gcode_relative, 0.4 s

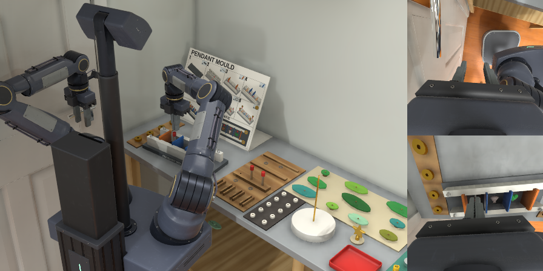R 495 171 90, 0 0 -100, -8 -100 0, 1. L 183 342 213, 0 0 -100, -9 -100 0, 40. Camera -1077 -991 1236, 71 47 -52, 55 -84 0

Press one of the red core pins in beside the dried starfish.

T1 G91 G1 X-5.5 Y0.9 Z5.6 A0.0 B0.0 C0.0 S0.0
T2 G91 G1 X0.0 Y0.0 Z0.0 A0.0 B0.0 C0.0 S40.4
